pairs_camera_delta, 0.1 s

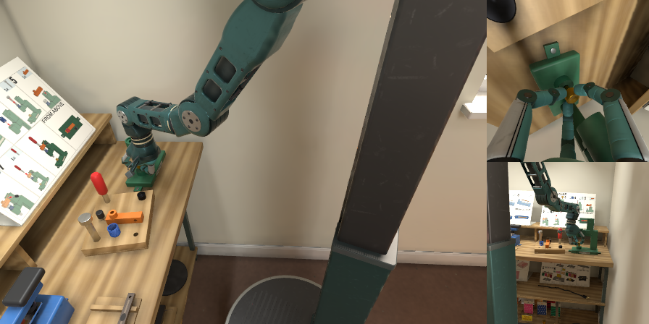R -341 10 1025, -36 41 84, -63 -77 11, 18, tips 0 -11 148, 17 10 151, -19 11 152. Base. Camera 1543, -4 -76 -65

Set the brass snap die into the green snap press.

position x=+1 y=+4 z=+3 grip=-15 thumb thumb_x=+0 thumb_y=+0 thumb_z=+0 index index_x=-11 index_y=-6 index_z=-5 middle middle_x=+12 middle_y=-7 middle_z=-6 | base forward=+0 left=+0 turn_left=+0.0
